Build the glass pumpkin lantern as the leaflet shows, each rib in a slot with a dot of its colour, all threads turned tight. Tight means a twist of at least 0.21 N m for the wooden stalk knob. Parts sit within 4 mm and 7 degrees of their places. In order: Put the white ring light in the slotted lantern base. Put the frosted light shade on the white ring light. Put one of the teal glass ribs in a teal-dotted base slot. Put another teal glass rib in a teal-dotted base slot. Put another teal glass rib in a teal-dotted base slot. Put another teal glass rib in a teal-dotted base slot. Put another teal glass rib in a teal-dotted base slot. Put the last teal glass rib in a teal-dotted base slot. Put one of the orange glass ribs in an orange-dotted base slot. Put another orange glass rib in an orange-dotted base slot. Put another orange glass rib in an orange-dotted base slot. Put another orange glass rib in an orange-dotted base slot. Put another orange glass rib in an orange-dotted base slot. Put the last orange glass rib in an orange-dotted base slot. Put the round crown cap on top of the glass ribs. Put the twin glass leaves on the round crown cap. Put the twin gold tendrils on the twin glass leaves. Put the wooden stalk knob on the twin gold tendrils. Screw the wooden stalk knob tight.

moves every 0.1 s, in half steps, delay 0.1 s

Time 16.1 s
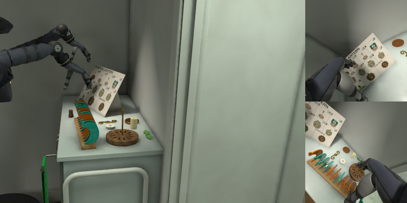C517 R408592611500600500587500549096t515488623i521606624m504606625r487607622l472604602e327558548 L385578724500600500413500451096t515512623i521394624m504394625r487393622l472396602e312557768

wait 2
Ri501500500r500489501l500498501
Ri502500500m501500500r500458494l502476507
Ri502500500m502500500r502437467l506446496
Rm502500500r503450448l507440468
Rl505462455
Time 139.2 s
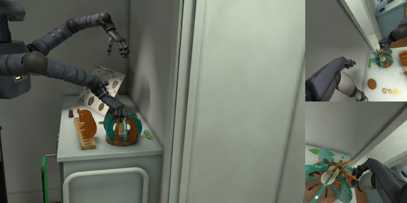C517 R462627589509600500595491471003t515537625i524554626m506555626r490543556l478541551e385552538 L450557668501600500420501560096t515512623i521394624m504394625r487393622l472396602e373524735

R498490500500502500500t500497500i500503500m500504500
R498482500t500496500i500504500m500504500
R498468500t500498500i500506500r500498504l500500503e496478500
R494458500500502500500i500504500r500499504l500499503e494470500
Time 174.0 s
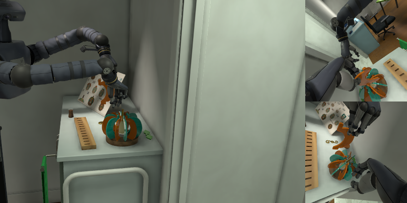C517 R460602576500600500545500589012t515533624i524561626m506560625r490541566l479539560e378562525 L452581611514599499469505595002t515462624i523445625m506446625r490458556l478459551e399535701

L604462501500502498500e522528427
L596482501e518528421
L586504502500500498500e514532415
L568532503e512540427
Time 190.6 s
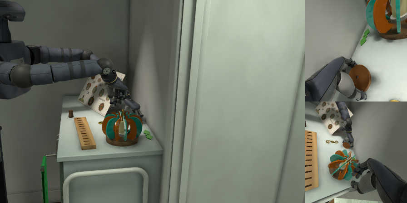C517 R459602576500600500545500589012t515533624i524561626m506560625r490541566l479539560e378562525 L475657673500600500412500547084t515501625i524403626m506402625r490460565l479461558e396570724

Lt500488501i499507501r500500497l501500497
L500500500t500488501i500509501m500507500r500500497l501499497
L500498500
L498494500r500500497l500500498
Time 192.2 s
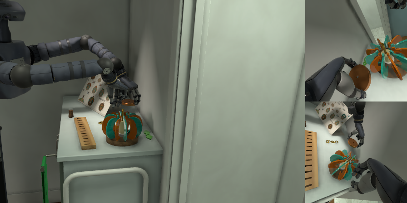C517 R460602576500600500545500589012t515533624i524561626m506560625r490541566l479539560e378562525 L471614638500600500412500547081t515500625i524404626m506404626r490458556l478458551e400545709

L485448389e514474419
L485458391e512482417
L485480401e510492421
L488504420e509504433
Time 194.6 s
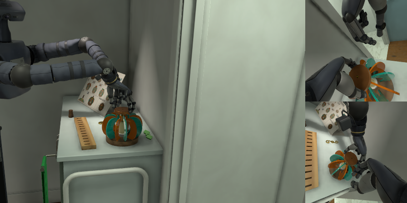C517 R460602576500600500545500589012t515533624i524561626m506560625r490541566l479539560e378562525 L466619607502600501412501547081t516500625i523404626m506404626r490457556l478458551e405549686

L500522500
L498512500
hold
hold
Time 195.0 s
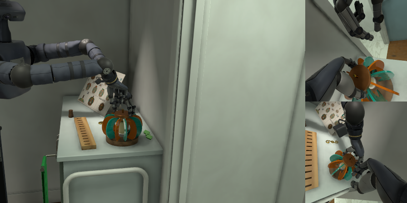C517 R460602576500600500545500589012t515533624i524561626m506560625r490541566l479539560e378562525 L466622607502600501412501547081t515500625i523404626m506404626r490457556l478458551e405550685

hold
Lt500490501i500506501m501504500
L500500500502498500500t500497500i500502500m500501500
Lt500501500i500499500m500499500
L500500500500500500500t500502500i499498500m500498500
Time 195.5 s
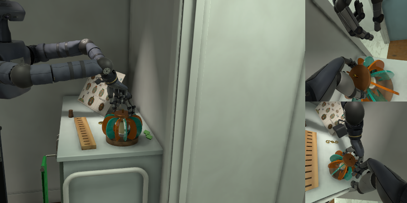C517 R460602576500600500545500589012t515533624i524561626m506560625r490541566l479539560e378562525 L466622607502600501411501546083t515501625i524403626m506403626r490457556l478458551e405550685

Lt500503500i499497500m500497500
L500498500t500504500i500496500m500496500
L500494500t500507499i500494499m500492500r500502503l500501504
L500488500t500507499i501495499r500501503l500501503
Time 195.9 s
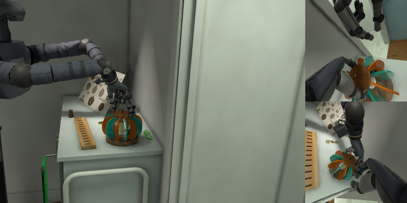C517 R460602576500600500545500589012t515533624i524561626m506560625r490541566l479539560e378562525 L466622607502600501411501546095t515507625i523397625m506398626r490457557l478459551e405550685

L498470500r500502506l501502505
L498450500t500503499r500500504l500500503
L498448500r500500504l500500503
L498458500r500500502l500500503
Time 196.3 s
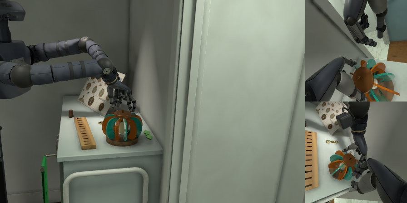C517 R460602576500600500545500589012t515533624i524561626m506560625r490541566l479539560e378562525 L466613607502600501411501546096t515512623i524396625m506394626r490459563l478460556e404546686

L500476500r500500502l500500502e496484500
L500492500r500500502l501500501
Ll501500501
Lr500501501
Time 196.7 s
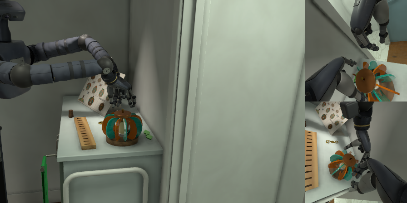C517 R460602576500600500545500589012t515533624i524561626m506560625r490541566l479539560e378562525 L466610607502600501411501546096t515512623i524396625m506394626r490459565l479460559e404544686

Lt501500500i500498499
Lt517490503i500494498m500497499r500501501
Lt548461497i501483492m500485497r500502515l500501506
Lt559431479i502468480m499473492r497477547l497494528
Lt537413459i503469477m498463482r493426548l488461544
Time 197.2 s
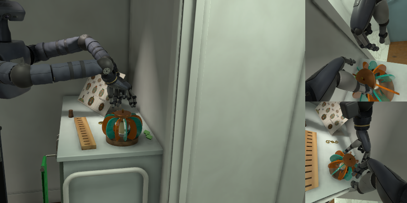C517 R460602576500600500545500589012t515533624i524561626m506560625r490541566l479539560e378562525 L466610607502600501411501546083t563477620i525379617m506378622r490460587l481461570e404544686

Lt497422456i502477480r493396512l479425523
Li501489488m499486489l483426497
Lt484481490i500497496m500493493r500475487l494464489
Lt492497500i496509509m500503503r500498497l499491493
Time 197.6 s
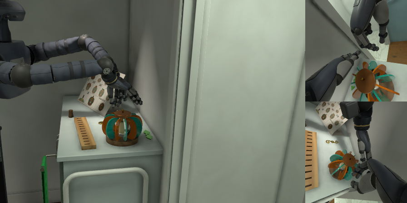C517 R460602576500600500545500589012t515533624i524561626m506560625r490541566l479539560e378562525 L466610607502600501411501546030t563400576i526360601m504351606r483360603l458383592e404544686

Lt494512509i491537523m499540520r501524514l500505503
Lt487526512i492569524m500589507r504571509l507539512
Lt477539507i495571513m502594469r507593474l516571493
Lt469542495i499550499m503559450r505567452l517565467
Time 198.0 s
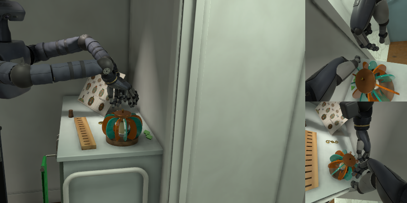C517 R460602576500600500545500589012t515533624i524561626m506560625r490541566l479539560e378562525 L466610607502600501411501546000t546424589i517428629m504438611r487436612l472426603e404544686

Lt477529493r503525457l505535458
Lt486517497i500505499l504508476
Lt492507497i500500501m500501496r501501493l503500491
L502496502t495501496i500501500r500500496l502500496
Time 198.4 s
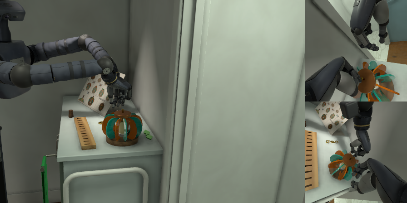C517 R460602576500600500545500589012t515533624i524561626m506560625r490541566l479539560e378562525 L466610607502600501411501546000t523455584i517450625m506456575r490460569l476462562e404544686

L512484507492494502500t498501497i500502499
L527474519482484503500
L554484537468466504500i500501500
L579502554452450504500
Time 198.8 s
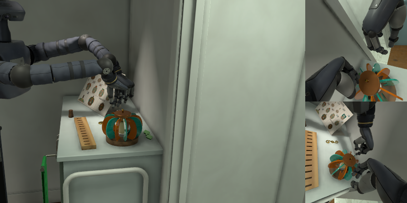C517 R459602576500600500545500589012t515533624i524561626m506560625r490541566l479539560e378562525 L472606611501599488406505533000t521456581i517452624m506457574r490460566l478461559e404546691

L591524566442444499500i500501500e502542548
L593544566439442491500
L581568556447448487500
L564592545457458484500
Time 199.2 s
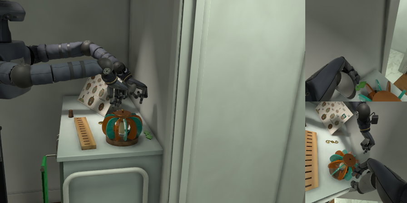C517 R460602576500600500545500589012t515533624i524561626m506560625r490541566l479539560e378562525 L493615623518585451402514487000t521456581i517452624m506457574r490460566l478461559e405558699

L543610528471472487500
L525620515484484491500
L510616504e489596475
L500604500e490574468
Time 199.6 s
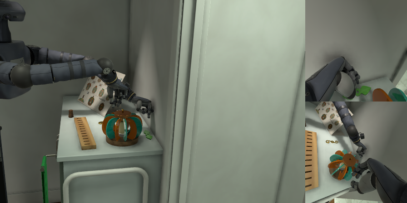C517 R460602576500600500545500589012t515533624i524561626m506560625r490541566l479539560e378562525 L500640627531576442406517472000t521456581i517453624m506457574r490460566l478461559e404582697

L498574496
L498550498
L498524500
L498508500
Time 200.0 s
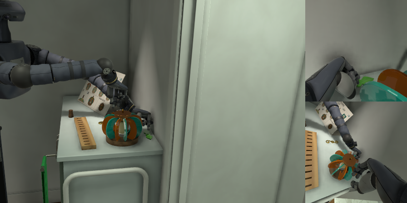C517 R460602576500600500545500589012t515533624i524561626m506560625r490541566l479539560e378562525 L500652627531576442406517472000t521456581i517453624m506457574r490460566l478461559e402590693

L500500500500498500500
hold
hold
L500512498
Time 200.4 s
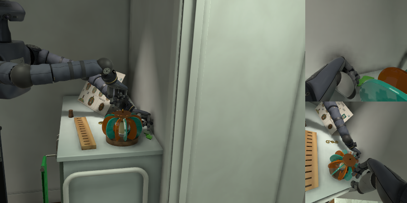C517 R460602576500600500545500589012t515533624i524561626m506560625r490541566l479539560e378562525 L500652627532576443406517471000t521456581i517453624m506457574r490460566l478461559e402591692

L500522498
L500524500
L500520500
L498514500
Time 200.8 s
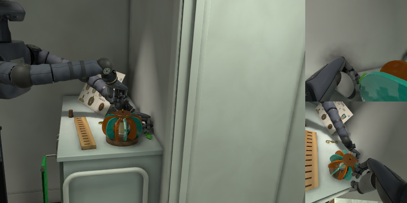C517 R460602576500600500545500589012t515533624i524561626m506560625r490541566l479539560e378562525 L500657627532576443406517471000t521456581i517453624m506457574r490460566l478461559e401594690

L498504504i500499500
L493502514
L487502529
L482500535
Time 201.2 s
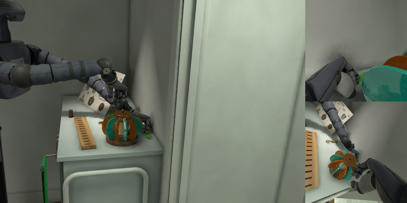C517 R460602576500600500545500589012t515533624i524561626m506560625r490541566l479539560e378562525 L498657630532576443406517471000t521456580i518454624m506457574r490460566l478461559e400595694

L478500539
L478500537i499497501e490496549
L480502537e490494545
L480502535i499496501
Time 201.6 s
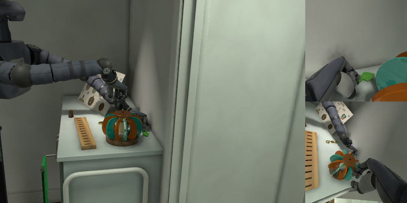C517 R459602576500600500545500589012t515533624i524561626m506560625r490541566l479539560e378562525 L494657638532576443406518471000t521456580i517453624m506457574r490460566l478461559e398594705

L480502535
L480502539i499496501
L480502539
L480502537
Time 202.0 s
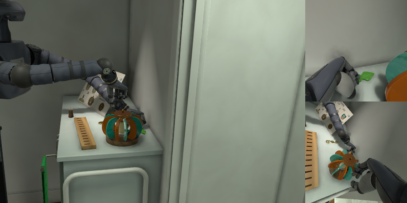C517 R459602576500600500545500589012t515533624i524561626m506560625r490541566l479539560e378562525 L489657646532575443406517471000t521456580i517453624m506457574r490460566l478461559e395595715

L480502537i499495502
L480502537
L480502537
L482502535e484492533
